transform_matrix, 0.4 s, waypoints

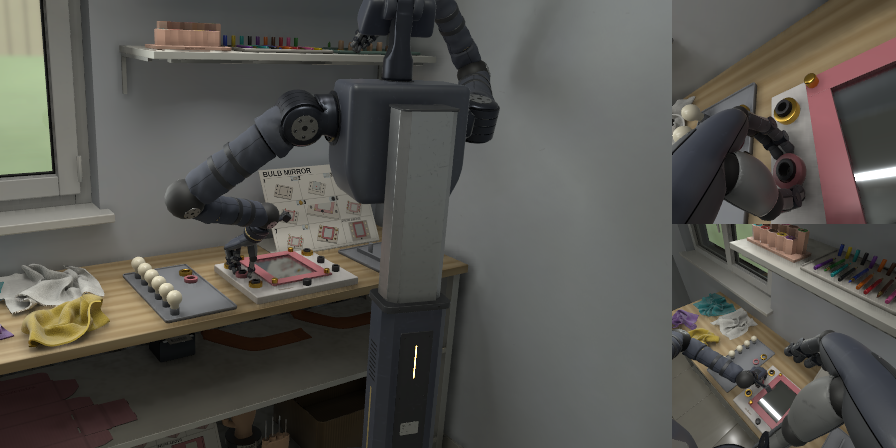R 288 -28 1459, -33 38 -87, 76 65 0, 96, tips 15 -12 123, 21 106 124, 4 106 125, -13 107 122, -28 104 102. L 417 290 802, 0 0 -100, -83 -56 0, 36, tips 15 -21 124, 24 -71 125, 6 -72 125, -10 -43 56, -22 -42 51. Base. Camera -1414 618 1503, 91 -30 -28, -30 -95 5
right matrix: -0.566 0.758 -0.325 0.288 0.657 0.653 0.377 -0.028 0.498 -0.001 -0.867 1.459; gripper: 0.096; thumb: 0.015 -0.012 0.123; index: 0.021 0.106 0.124; middle: 0.004 0.106 0.125; ring: -0.013 0.107 0.122; little: -0.028 0.104 0.102
left matrix: 0.561 -0.828 0.003 0.417 -0.828 -0.561 0.003 0.290 -0.001 -0.004 -1.000 0.802; gripper: 0.036; thumb: 0.015 -0.021 0.124; index: 0.024 -0.071 0.125; middle: 0.006 -0.072 0.125; ring: -0.010 -0.043 0.056; little: -0.022 -0.042 0.051
base: 0.000 0.000 0.000

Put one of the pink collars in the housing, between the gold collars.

left matrix: 0.629 -0.778 -0.001 0.423 -0.778 -0.629 0.002 0.318 -0.002 0.000 -1.000 0.822; gripper: 0.047; thumb: 0.015 -0.016 0.124; index: 0.024 -0.077 0.125; middle: 0.006 -0.078 0.125; ring: -0.010 -0.042 0.059; little: -0.021 -0.040 0.054
